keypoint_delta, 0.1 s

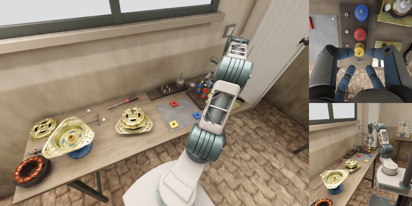R 378 530 640, -2 100 0, 95 2 -31, 46, tips 0 -33 157, 33 0 157, 0 33 157, -33 0 157. Base. Camera 1531, 0 73 69, 100 0 0

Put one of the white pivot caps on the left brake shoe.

R437490501494500496505501504t500500500i500500500m500500500r500500500 B500500500
